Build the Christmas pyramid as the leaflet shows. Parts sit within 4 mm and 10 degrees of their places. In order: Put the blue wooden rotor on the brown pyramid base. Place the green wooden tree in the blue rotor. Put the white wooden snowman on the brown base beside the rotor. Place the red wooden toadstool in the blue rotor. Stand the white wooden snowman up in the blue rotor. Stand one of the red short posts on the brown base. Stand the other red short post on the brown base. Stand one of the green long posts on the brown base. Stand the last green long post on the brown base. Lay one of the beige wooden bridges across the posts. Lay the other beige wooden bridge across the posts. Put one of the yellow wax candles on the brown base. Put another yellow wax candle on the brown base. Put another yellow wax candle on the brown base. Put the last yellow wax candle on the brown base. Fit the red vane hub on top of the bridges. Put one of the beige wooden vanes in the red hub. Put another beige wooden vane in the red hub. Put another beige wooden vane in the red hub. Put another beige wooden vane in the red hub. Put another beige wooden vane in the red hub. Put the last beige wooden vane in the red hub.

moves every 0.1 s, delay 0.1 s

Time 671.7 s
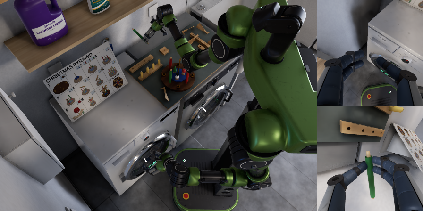C559 R484799549435569467468436430008t500486644i512511646m488511646e554772481 L492808350431571515521500598026t500522645i512479647m488479646e613778329

R512483494474528513500
R513485494474528512500
R512486495474528512500
R512487496474528511500
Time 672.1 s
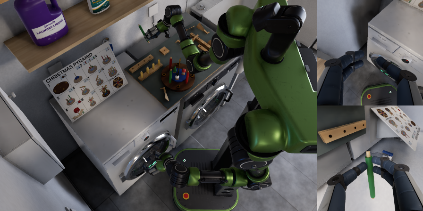C559 R487794548420553472461418457008t500486644i512511646m488511646e558774480 L492808350431571515521500598026t500522645i512479647m488479646e613778329

R512489496473528511500
R512489497473528511500
R512491497473528510500
R511491498473528510500
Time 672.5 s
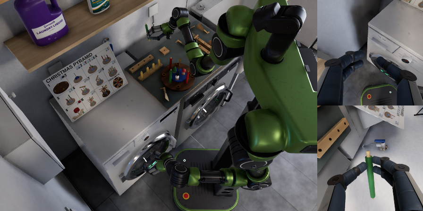C559 R490790548408537486464407493008t500486644i512511646m488511646e562776476 L492808350431571515521500598026t500522645i512479647m488479646e613778329

R511493499473528510500
R511494499472528510500
R512495500472527510500
R512496500472527510500
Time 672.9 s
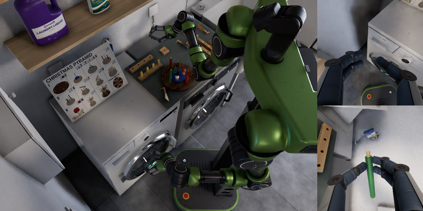C559 R493788548404525508479408534008t500486644i512511646m488511646e567780469 L492808350431571515521500598026t500522645i512479647m488479646e613778329

R511497501471526510500
R511498501471526510500
R511499501471525511500
R512501502471525512500i500486494m500488495
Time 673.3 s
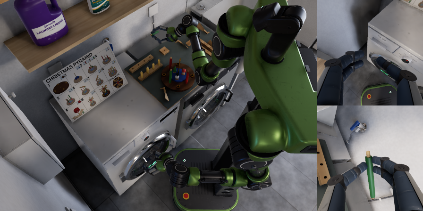C559 R496787549406521525498420560008t500486644i512511646m488511646e569782464 L492808350431571515521500598026t500522645i512479647m488479646e613778329

R513502502470524513500
R513504503469523514500
R513506503468521515500
R514508503468519516500
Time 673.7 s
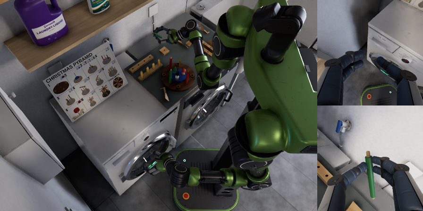C559 R500788550412521542524444579008t500486644i512511646m488511646e571783458 L492808350431571515521500598026t500522645i512479647m488479646e613778329

R515511503468516516500
R516512503469513516500
R515512502473509514500
R513511501478506511500
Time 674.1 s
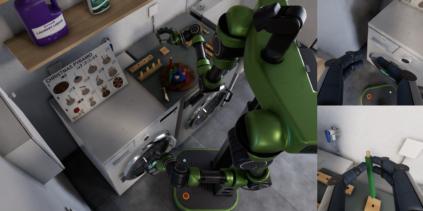C559 R504791552417524551546478586008t500486644i512511646m488511646e573784455 L492808350431571515521500598026t500522645i512479647m488479646e613778329

R509507500486503507500
hold
hold
hold
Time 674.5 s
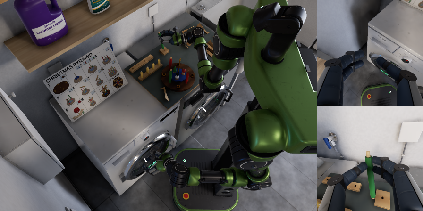C559 R507794553417526550552500586008t500486644i512511646m488511646e574784454 L492808350431571515521500598026t500522645i512479647m488479646e613778329

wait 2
R499499498
R498499497 B500499498
R496499495 B499499497
R494499494500499500500 B499498496
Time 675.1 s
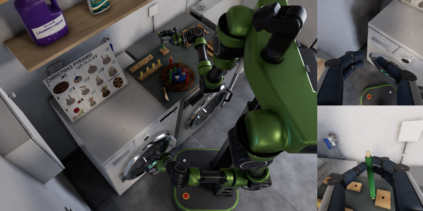C559 R507794552417526550552500586008t500486644i512511646m488511646e574784454 L492808350431571515522500598026t500522645i512479647m488479646e613778329

R492499493 B499497495
R490499491500498500500 B499496493
R487499489500498500500 B498496492
R484499487500497500500 B498496491
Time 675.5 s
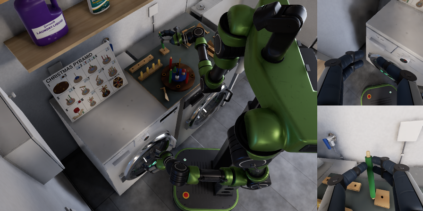C559 R508794553418526551552500585008t500486644i512511646m488511646e575784455 L492808353431571516523500597026t500522645i512479647m488479646e612778330

R482499485500497500500 B498496490
R481499484500497500500 B498495489
R478499482500497500500 B497494488
R476499481500496500500 B497494487
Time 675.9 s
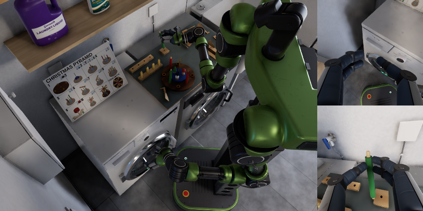C559 R508794553418526550552500585008t500486644i512511646m488511646e577785455 L492808357432571518526500597026t500522645i512479647m488479646e612778331

R474499480500496501500 B497494485
R473499478500496501500 B497493484
R471499476500495500500 B497492483
R469500475500495500500 B496492483
